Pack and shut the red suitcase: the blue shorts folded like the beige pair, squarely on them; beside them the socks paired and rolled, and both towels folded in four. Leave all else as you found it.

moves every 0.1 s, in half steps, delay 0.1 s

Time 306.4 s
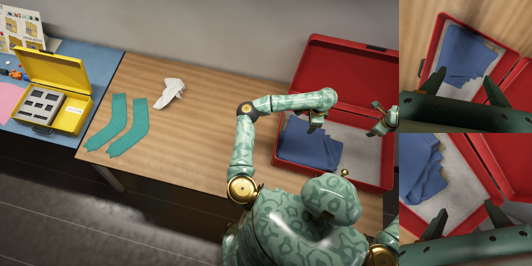C564 R697802401511596526564474572076e700754315 L621795403504600506509494599077e549759397

R513496488498468486500 L513504485500492500500
R513496488499470484497 L513502485501494499497
R513496488499470484500e515502481 L513502482500494497500
R512496486499470484497 L513504482500494497496
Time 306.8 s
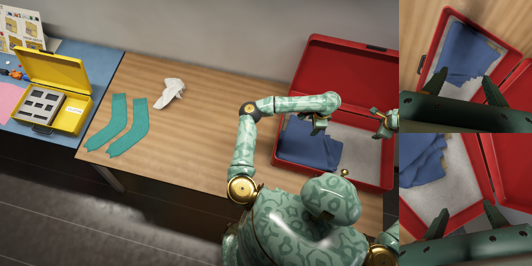C564 R700801399515595528543468585070e703752312 L624796400504600507504493600071e551758396

R512496486499470484500 L513506485501494499500
R512496489498470486497 L513504485501494499497
R512496489498470486500 L513502485501494499500
R512496489500470486497 L513504485501494499497
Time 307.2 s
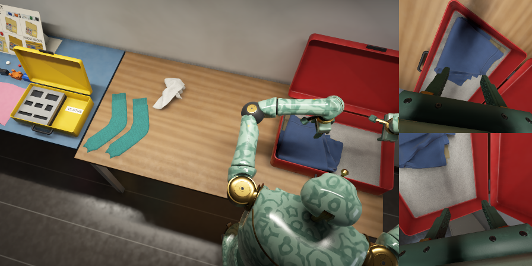C564 R703801396519593531518466592064e706752308 L627797397505600508499492600064e554758396

R512494486500470486500 L513504482501494499500
R512494486499470484497 L513504482501494499497
R510496488499470484500 L513504485501494499500
R510498490498470486497 L513504485501494499497
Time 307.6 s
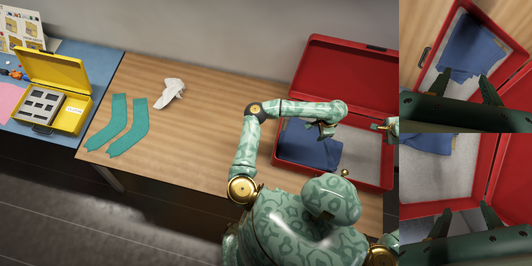C564 R706800394522591536493465593058e709751303 L630798394506599509494491599058e556758395

R512496489498470486500 L513504485501494499500
R510494488499470487500 L513502485501494499500
R506496492500482492500 L507500490
hold
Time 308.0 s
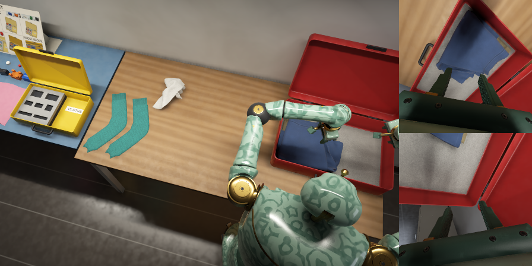C564 R709799392523589540468468589055e711750299 L633799391506599511490490599055e559757394

L499500499
hold
hold
hold
B500502502
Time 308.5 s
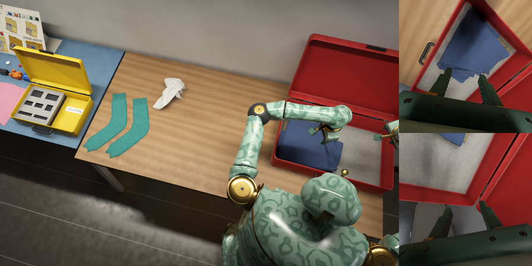C564 R709799391524588541466468588055e712750298 L633799390506599511489490599055e560757394

B499508509
B497517518
B495527527
B494535536
